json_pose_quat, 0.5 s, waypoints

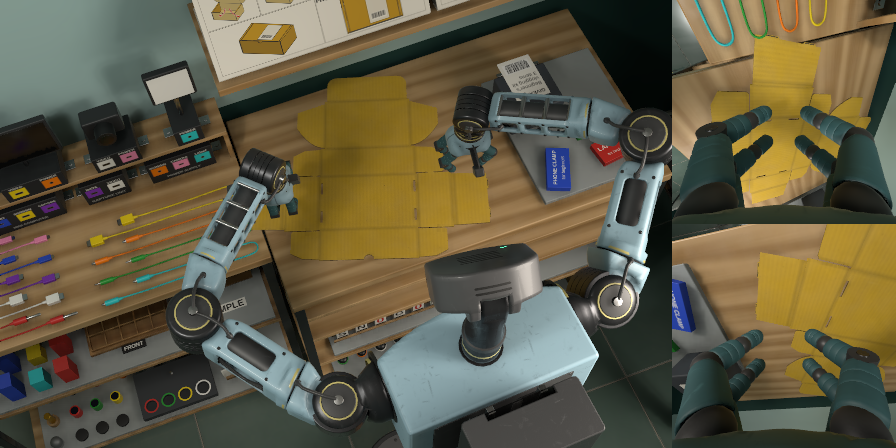R 503 -198 958, 16 -5 -99, 18 98 -2, 42, tips 19 -29 130, 19 29 130, -19 29 130, -19 -30 130. L 582 170 943, 29 -16 -94, 92 -23 32, 28, tips 19 24 129, 19 -20 129, -19 -20 129, -19 20 129. Base. Camera -340 291 2504, 46 -11 -88, -37 -93 -8
{"right": {"position": [0.503, -0.198, 0.958], "rotation": [0.082, 0.091, 0.992, -0.017], "gripper": 0.042, "thumb": [0.019, -0.029, 0.130], "index": [0.019, 0.029, 0.130], "middle": [-0.019, 0.029, 0.130], "ring": [-0.019, -0.030, 0.130]}, "left": {"position": [0.582, 0.170, 0.943], "rotation": [0.154, 0.781, 0.602, 0.065], "gripper": 0.028, "thumb": [0.019, 0.024, 0.129], "index": [0.019, -0.020, 0.129], "middle": [-0.019, -0.020, 0.129], "ring": [-0.019, 0.020, 0.129]}, "base": [0.000, 0.000, 0.000]}

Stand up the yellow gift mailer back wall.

{"right": {"position": [0.536, -0.222, 0.928], "rotation": [0.124, 0.136, 0.983, -0.023], "gripper": 0.052, "thumb": [0.019, -0.034, 0.130], "index": [0.019, 0.034, 0.131], "middle": [-0.019, 0.034, 0.131], "ring": [-0.019, -0.035, 0.131]}, "left": {"position": [0.655, 0.162, 0.923], "rotation": [0.234, 0.530, 0.815, 0.011], "gripper": 0.052, "thumb": [0.019, 0.034, 0.131], "index": [0.019, -0.035, 0.132], "middle": [-0.019, -0.035, 0.132], "ring": [-0.019, 0.035, 0.131]}}
